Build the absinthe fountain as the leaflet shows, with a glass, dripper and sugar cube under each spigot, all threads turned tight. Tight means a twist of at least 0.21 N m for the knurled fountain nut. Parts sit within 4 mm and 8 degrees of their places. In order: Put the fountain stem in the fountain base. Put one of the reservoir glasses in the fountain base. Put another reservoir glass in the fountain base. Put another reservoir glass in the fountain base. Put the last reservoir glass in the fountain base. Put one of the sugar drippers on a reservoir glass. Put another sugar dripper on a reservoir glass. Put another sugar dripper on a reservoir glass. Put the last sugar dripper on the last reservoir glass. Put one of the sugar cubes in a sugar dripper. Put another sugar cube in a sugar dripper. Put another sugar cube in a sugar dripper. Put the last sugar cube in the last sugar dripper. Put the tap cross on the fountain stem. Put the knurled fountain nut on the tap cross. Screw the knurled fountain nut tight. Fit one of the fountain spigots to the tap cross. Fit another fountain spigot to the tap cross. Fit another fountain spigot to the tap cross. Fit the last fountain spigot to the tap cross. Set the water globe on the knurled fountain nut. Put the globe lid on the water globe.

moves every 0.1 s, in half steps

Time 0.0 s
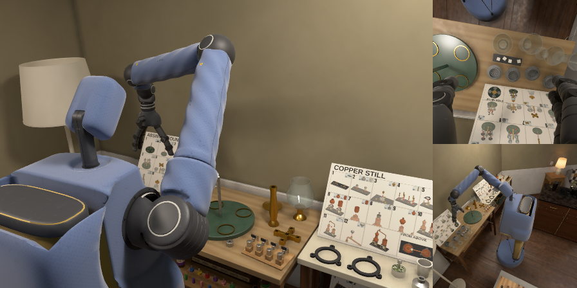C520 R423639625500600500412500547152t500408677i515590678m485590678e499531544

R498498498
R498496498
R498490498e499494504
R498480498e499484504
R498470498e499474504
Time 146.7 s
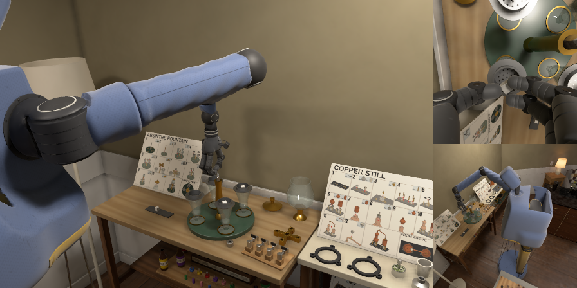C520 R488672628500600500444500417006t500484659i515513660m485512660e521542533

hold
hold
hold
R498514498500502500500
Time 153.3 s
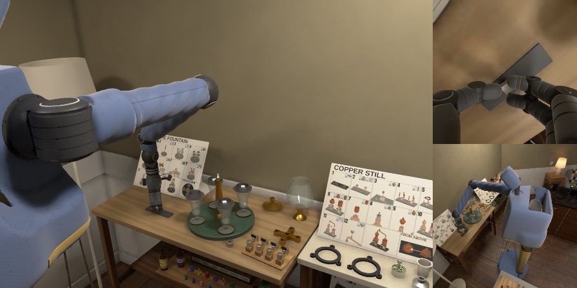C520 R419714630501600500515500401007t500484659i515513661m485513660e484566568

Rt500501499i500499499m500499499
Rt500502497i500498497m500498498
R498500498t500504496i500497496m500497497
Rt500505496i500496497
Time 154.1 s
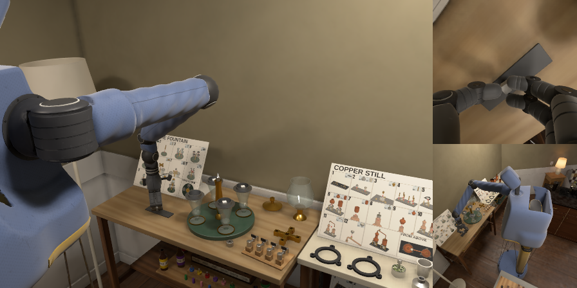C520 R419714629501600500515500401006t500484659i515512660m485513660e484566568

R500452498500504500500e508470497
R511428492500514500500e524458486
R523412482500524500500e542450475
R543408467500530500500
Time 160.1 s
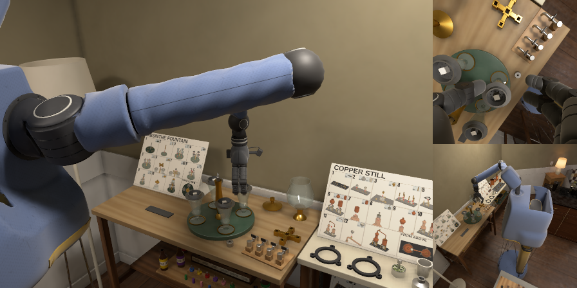C520 R519663568499600500489500401062t500458670i515542671m485542671e547537471

R605558473500482498500e510534464
R602566479500482498500e508532474
R601570483500482498500e505530491
R597572488502482498500e504532497
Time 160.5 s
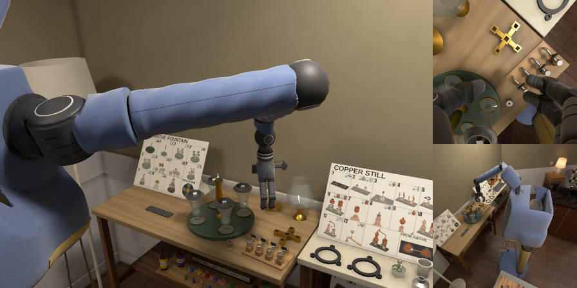C520 R539676564499600499501499400063t500456670i515542671m485542671e549543466

R591578489502482498500e502532510
R582580491502482498500e501536516
R564574494502484498500e502550512
R544570495502488498500e503564506
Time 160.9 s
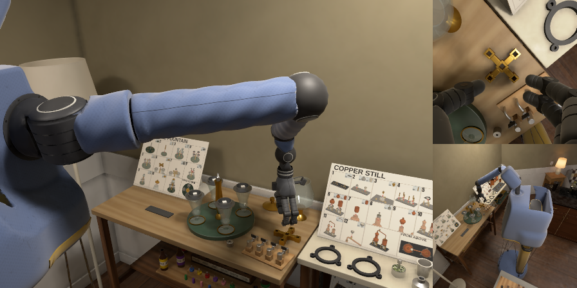C520 R558695561499600499516499401063t500456670i515542671m485542671e549550468

R522556496502492498500
R506542497502496498500e499542508
R498518500
R496506499
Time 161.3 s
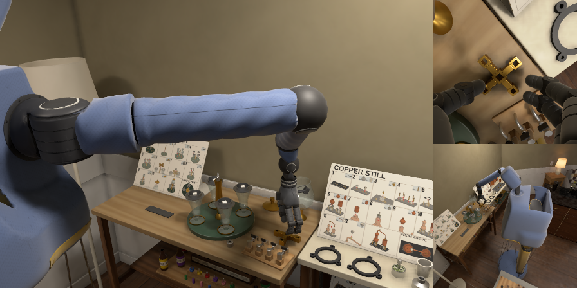C520 R561703561500600499518499402063t500456670i515542671m485542671e549558469

hold
hold
hold
Rt500493504i500506503m500507503
Rt500478509i500516507m500518507
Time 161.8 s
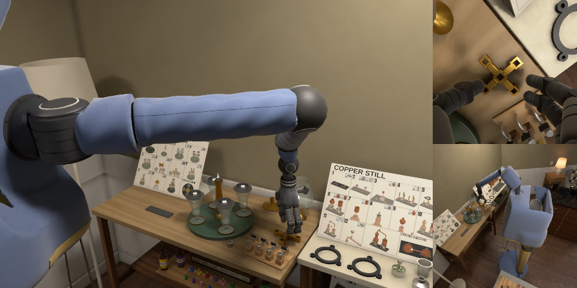C520 R560703561500600500518500402070t500453672i515545673m485545673e549558469

Rt500466509i500537508m500538508
Rt500460503i500539504m500539504
Rt500471499i500527501m500526501
R498496498t500486498i500512499m500513498
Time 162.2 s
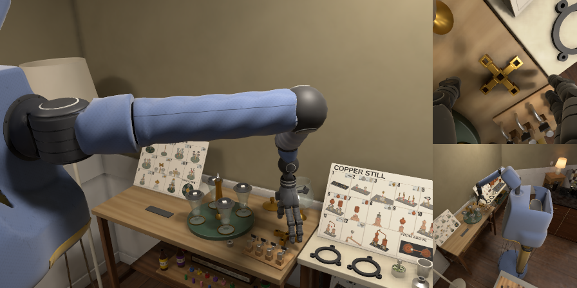C520 R560703561500600500518500402152t500410677i515585679m485586679e549558469

Rt500495499i500507499m500506499
Rt500499499m500504499
Rt500503499i500497499m500497499
Rt500512500i500489500m500488500
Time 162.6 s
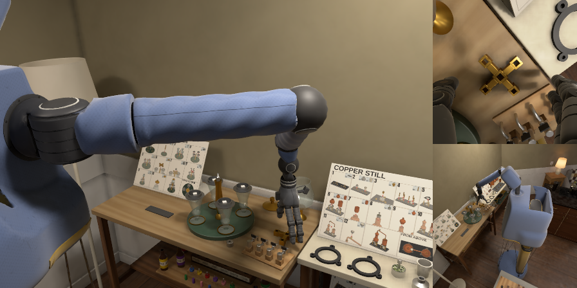C520 R560703561500600500518500402152t500411677i515587679m485587678e549558469

R498498498t500512500i500489500
Rt500511500i500489500m500489500
R498500500t500508499i500489499m500489499
Rt500506500i500489500m500489500
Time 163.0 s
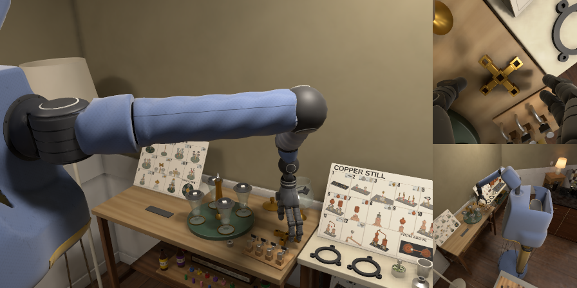C520 R561704561500600500518500402128t500423677i515574679m485574678e549559469

R498500500502498500500t500505500i500489500m500489500
Rt500506500i500488500m500488500
R498498498500500500500t500507500i500489500m500488500
R498498498t500508500i500489500m500489500
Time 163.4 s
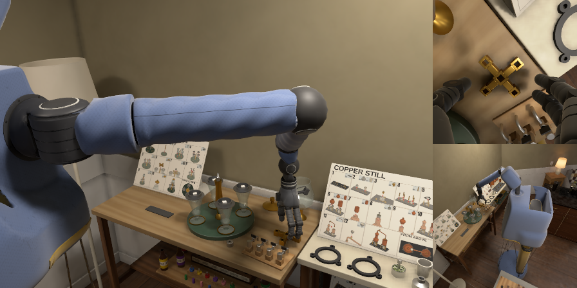C520 R561704561500600500519500402106t500431677i515560678m485560678e549559469

R498500498t500509500i500488500m500488500
R498500498t500509500i500488500m500488500
R498500500t500509500i500488500m500488500
R498500500t500509500i500495500m500495500
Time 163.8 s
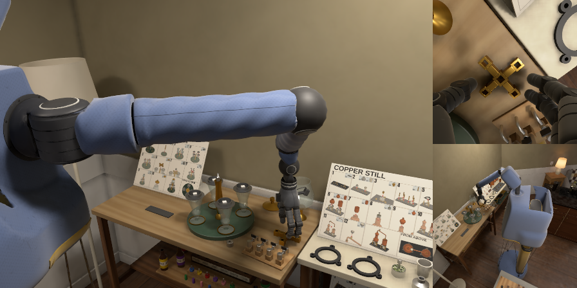C520 R561705562500600500519500402080t500442677i515545678m485545678e549559469

R498500498t500509500i500495500m500496500
R498500498t500509500
R498500498t500500499i500499500m500499500
R498500498t500502499i500496499m500496499
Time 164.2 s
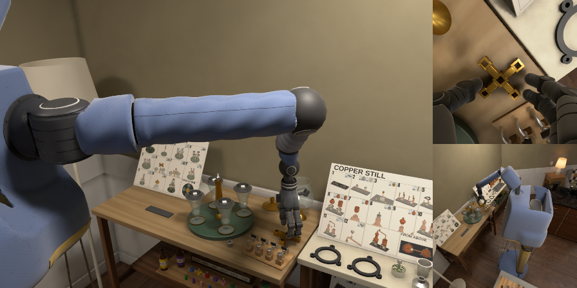C520 R561706562500600500519500402070t500450677i515543678m485543678e549560469

R498500498t500503500i500499500m500499500
R496500501t500505500
R496500501t500505500
R498502498t500501500m500499500
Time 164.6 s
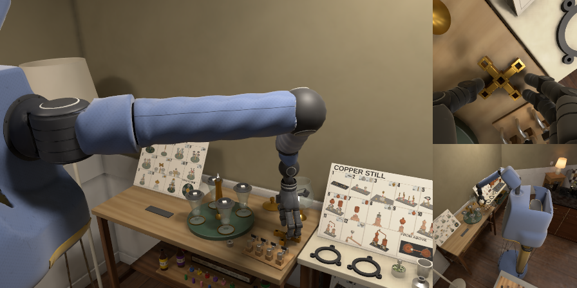C520 R561707562500600500519500402065t500454676i515542678m485542678e549560470

Rt500503500i500497500m500497500
R498500498t500501500i500499500m500499500
R498500498t500502500i500501500m500501500
R496502499
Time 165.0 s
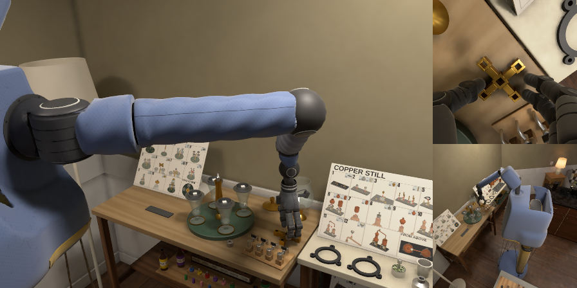C520 R561708561500600500519500402063t500455676i515541678m485541678e549561470

R496502499
R498500500t500501500
R498500500
R498500498
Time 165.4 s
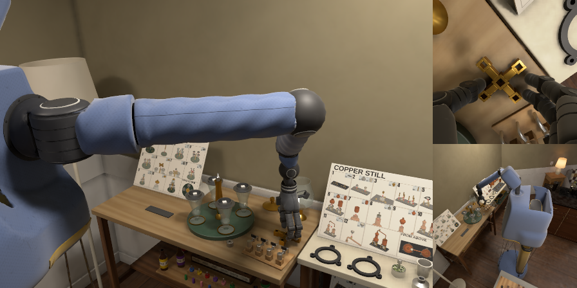C520 R561709562500600500519500402063t500456677i515542678m485542678e549561471

R498500498
R498500498
hold
R496498499
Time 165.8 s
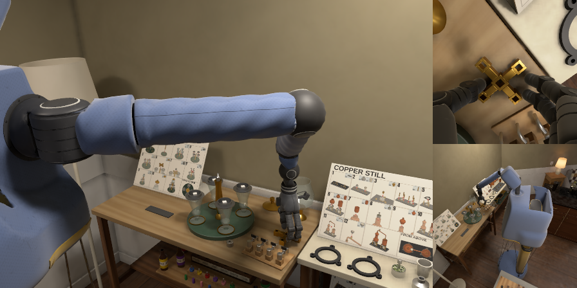C520 R561710562500600500519500402063t500456677i515542678m485542678e549561471

R496500499
R498500498
hold
R498498498
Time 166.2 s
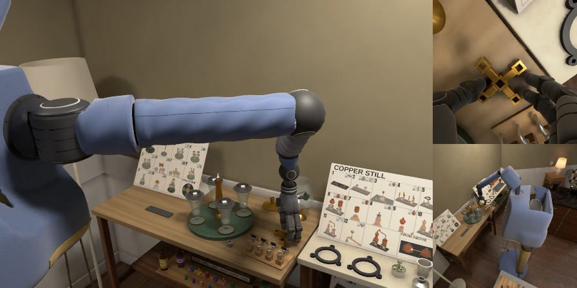C520 R561710562500600500519500402063t500456677i515542678m485542678e549562471

hold
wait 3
R498498500
R498500500
hold
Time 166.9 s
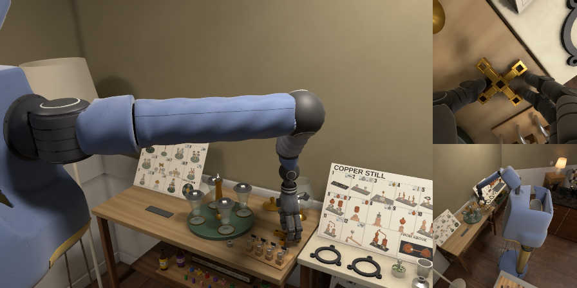C520 R561711562500600500519500402063t500456677i515542678m485542678e548562471

R496498499
R495500497
hold
R498498498
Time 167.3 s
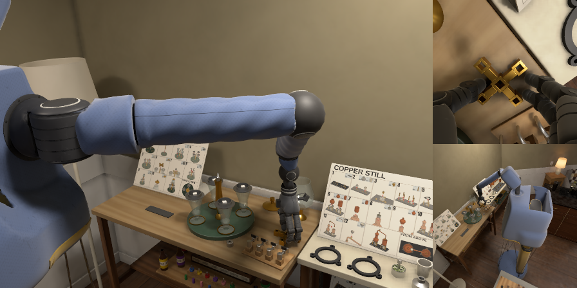C520 R561711562500600500519500402063t500456677i515542678m485542678e548562471

R498498500
R498500498
R498500498
hold
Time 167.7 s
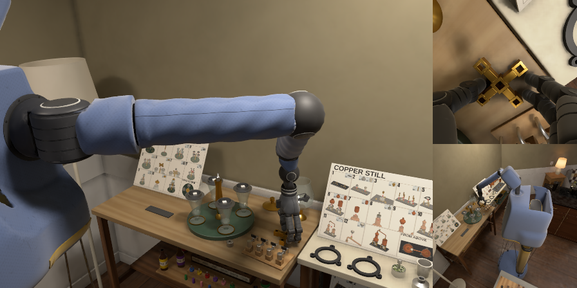C520 R561712562500600500519500402063t500456677i515542678m485542678e548563472

R496498499
hold
R498498498
R498498498
R498500498
hold
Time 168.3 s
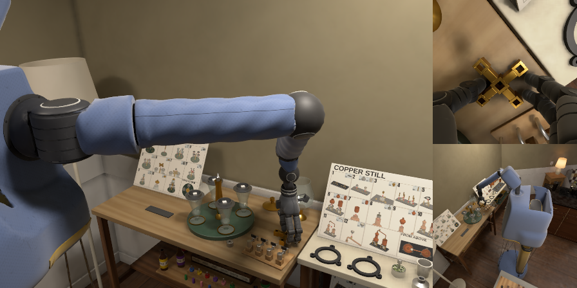C520 R561712562500600500519500402063t500456677i515542678m485542678e548563472

hold
R498498498
hold
R498498500
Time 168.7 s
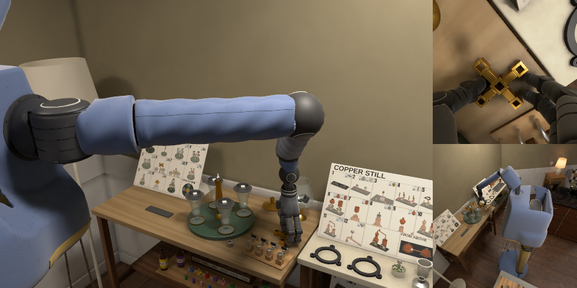C520 R561713561500600500519500402063t500456677i515542678m485542678e548563472

R498498500
hold
R496498499
hold
R498498498
hold
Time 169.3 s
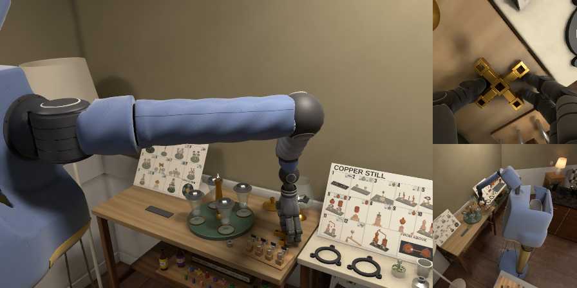C520 R561714562500600500519500402063t500456677i515542678m485542678e548563472

R498498498
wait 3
R498498498
hold
hold
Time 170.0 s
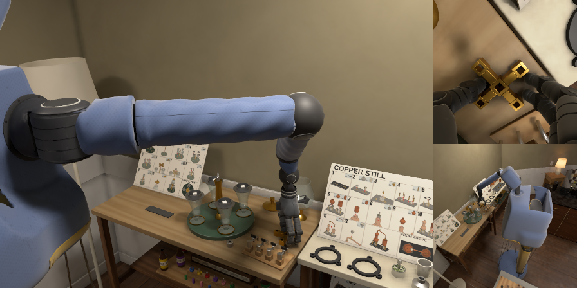C520 R561714562500600500519500402063t500456677i515542678m485542678e548564472

hold
Rt500505500i500495500m500495500
hold
Rt500505500i500495500m500495500
Rt500505500i500495500m500495500
Rt500505500i500495500m500495500
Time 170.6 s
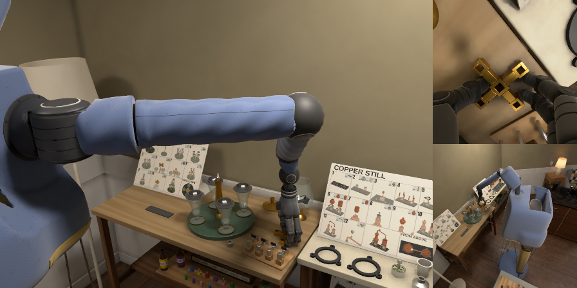C520 R561714562500600500519500402053t500462677i515537678m485537678e548564472

Rt500505500i500495500m500495500
Rt500500499i500495500m500495500
Rt500499500i500499500m500499500
Rt500506499i500496499m500496499
Rt500513497i500492498m500493498
Rt500518496i500489497m500489497
Rt500516496i500489497
Ri500488497m500489497
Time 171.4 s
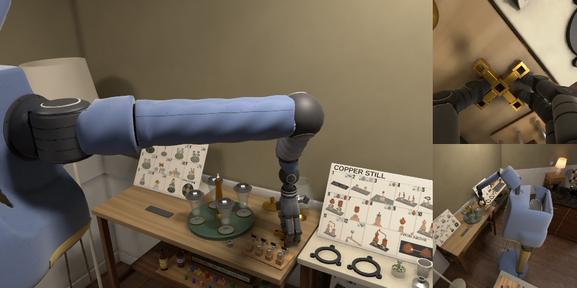C520 R561714562500600500519500402044t500466676i515533678m485532678e548564472

hold
R496480499t500515496
R494452501500504500500
R483422509500510500500
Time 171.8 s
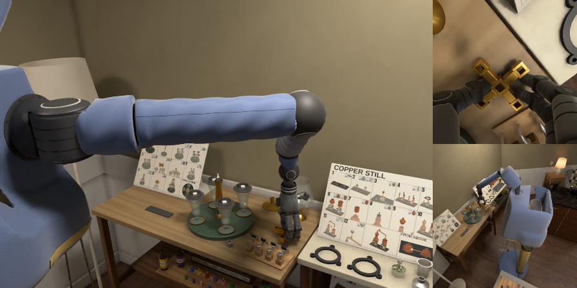C520 R561708562500600500517500401044t500466676i515533678m485532678e549562471

R462400518500516500500e503464493
R442390530500522500500e500458502
R429396538498524500500
R418406544498524500500
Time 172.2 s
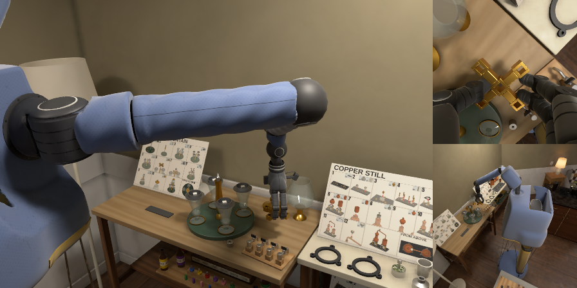C520 R548687569500600501501501400044t500466676i515533678m485532678e549554469

R411410549498524500500
R407416550498524500500
R405420552498524500500e488470553
R401424551498522500500e485472559
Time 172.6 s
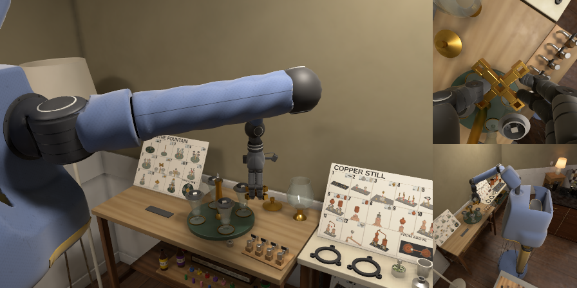C520 R530670580501600501483501401044t500466676i515533678m485532678e547548477

R399424553498522500500e482470564
R400428555500524502500e477472571
R400430555500524502500
R398432555500524500500e468458578
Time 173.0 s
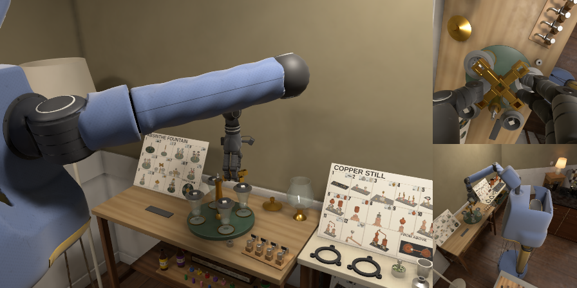C520 R508656592500600501466501406044t500466676i515533678m485532678e543541490

R399440553498524500500e457426584
R407450550500524500500e454428578
R416464544500522500500e462464567
R434488531500520502500e474494551
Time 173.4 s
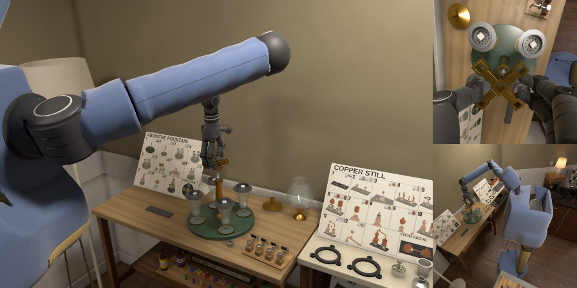C520 R489647602501600500450500413044t500466676i515533678m485532678e534528507

R462512518500514502500e487514533
R485520505500508502500e496518515
R494510499
hold
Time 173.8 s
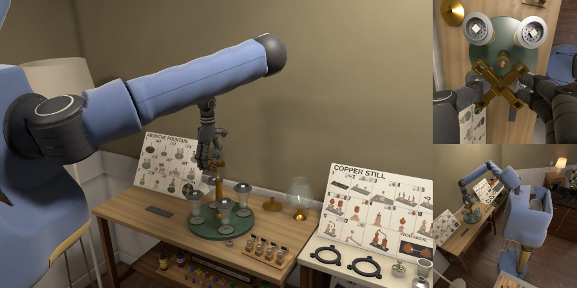C520 R487651604500600500445500416044t500466676i515533678m485532678e532530512

R496494499
hold
hold
R516502487
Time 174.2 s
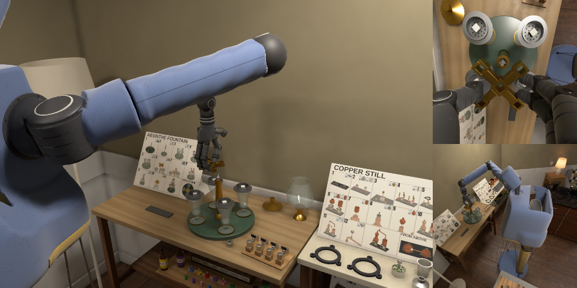C520 R486651604500600500446500416044t500466676i515533678m485532678e532530512

R532510474
R530522475502502500500
R517528483
R505530491
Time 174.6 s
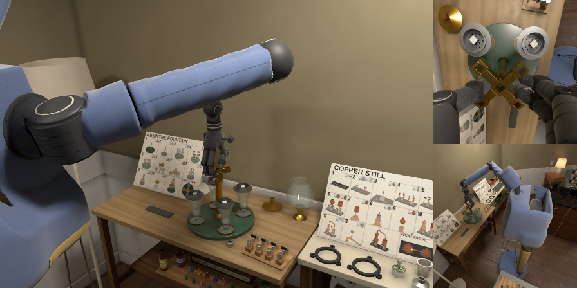C520 R493656600500600501445500417044t500466676i515533678m485532678e536533506

R498524498
R496518501
R496516499
R495518497
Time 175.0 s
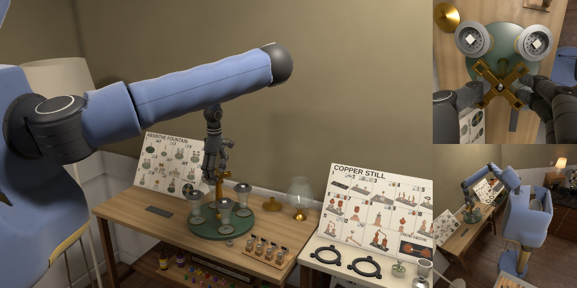C520 R493662600500600500445500417044t500466676i515533678m485532678e536536507

R498518498
hold
hold
R496496499
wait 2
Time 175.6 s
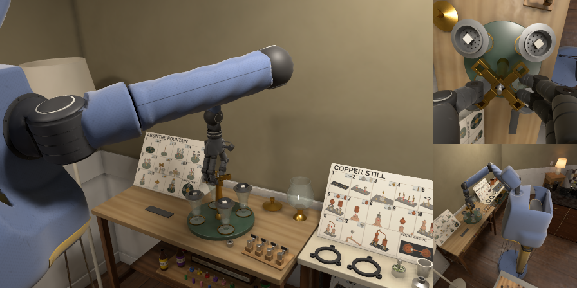C520 R493664600500600501445500417044t500466676i515533678m485532678e536538507

hold
R498498498t500508498i500494499m500494499
Rt500499500i500499500m500499500
Rt500498500i500502500m500502500
Rt500497500i500503500m500503500
Rt500497500i500504500m500504500
Rt500495500i500506500m500506500
hold
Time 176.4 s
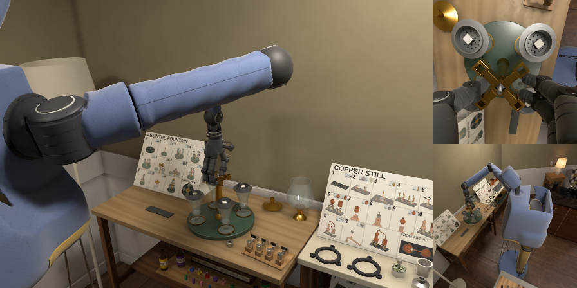C520 R493664600500600501445500417055t500460676i515538678m485538678e536538507

Ri500503500
hold
hold
R498484498e498490500
R498466498
